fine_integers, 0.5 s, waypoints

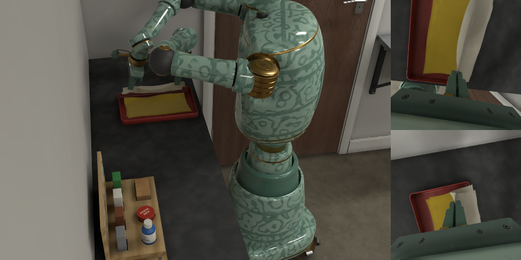R 570 -9 935, 28 -7 -96, 29 -94 15, 2. L 393 -62 936, 16 -10 -98, 29 -95 14, 2. Base. Camera 126 1614 2047, 9 -78 -63, -99 -12 0
56990,-890,93527,29618,4785,4054,221,39335,-6180,93575,29742,4655,2237,232,0,0,0

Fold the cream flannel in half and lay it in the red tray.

55306,4683,89590,28347,4903,4230,305,37589,-691,89624,28561,4570,2404,310,-6,17,4
